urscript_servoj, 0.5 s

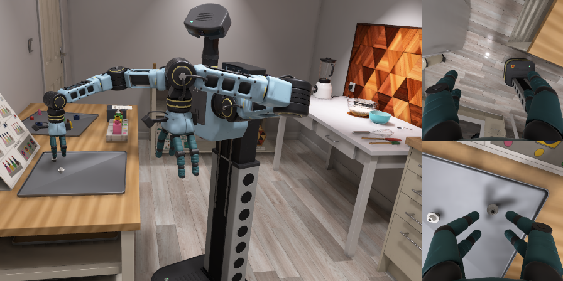R joints 83 52 -96 74 89 -78 117, 548 -348 886, 0 0 -100, -8 -100 0, 42, tips 18 -29 131, 19 29 131, -19 29 131, -19 -29 131. L joints 1 108 14 106 112 -99 110, 388 419 1123, 0 0 -100, 0 -100 0, 112, tips 19 66 131, 19 -66 131, -19 -66 131, -19 66 131. Torso joints 706. Base. Camera 772 1170 1482, -51 -79 -33, -85 52 7
servoj([1.4559, 0.9060, -1.6733, 1.2887, 1.5517, -1.3640, 2.0415]) # right
rq_move(159) # right
set_thumb([0.018, -0.029, 0.131]) # right
set_index([0.019, 0.029, 0.131]) # right
set_middle([-0.019, 0.029, 0.131]) # right
set_ring([-0.019, -0.029, 0.131]) # right
servoj([0.0165, 1.8815, 0.2531, 1.8462, 1.9482, -1.7325, 1.9153]) # left
rq_move(0) # left
set_thumb([0.019, 0.066, 0.131]) # left
set_index([0.019, -0.066, 0.131]) # left
set_middle([-0.019, -0.066, 0.131]) # left
set_ring([-0.019, 0.066, 0.131]) # left
set_torso([0.706])
set_base([0.000, 0.000, 0.0000])

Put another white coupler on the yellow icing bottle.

servoj([1.4035, 0.8841, -1.6767, 1.2530, 1.5374, -1.3117, 2.0320]) # right
rq_move(158) # right
set_index([0.019, 0.030, 0.131]) # right
set_ring([-0.019, -0.028, 0.131]) # right
servoj([0.0182, 1.8804, 0.2523, 1.8470, 1.9475, -1.7335, 1.9157]) # left
set_base([0.000, 0.000, -0.0001])
